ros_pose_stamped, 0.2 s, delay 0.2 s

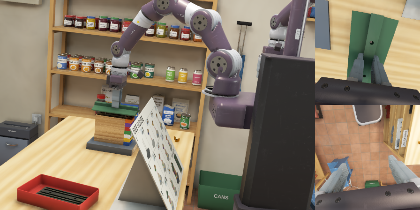R 345 -58 357, 0 0 -100, 0 100 0, 94. L 270 571 191, 0 0 -100, -99 16 0, 21. Base. Camera -1407 432 611, 97 -2 -24, 1 -99 10
right_pose: {position: {x: 0.3453, y: -0.0583, z: 0.3566}, orientation: {x: 0.000, y: -1.000, z: 0.001, w: 0.001}}
right_gripper: {position: 0.0940}
left_pose: {position: {x: 0.2697, y: 0.5713, z: 0.1906}, orientation: {x: -0.648, y: 0.761, z: 0.002, w: 0.001}}
left_gripper: {position: 0.0211}
base: {forward: 0.0000, left: 0.0000, turn_left: 0.000}

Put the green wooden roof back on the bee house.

right_pose: {position: {x: 0.3454, y: -0.0586, z: 0.3565}, orientation: {x: 0.000, y: -1.000, z: 0.000, w: 0.000}}
left_pose: {position: {x: 0.2700, y: 0.5716, z: 0.1837}, orientation: {x: -0.648, y: 0.761, z: 0.003, w: 0.000}}
left_gripper: {position: 0.0117}
base: {forward: 0.0000, left: 0.0001, turn_left: 0.000}
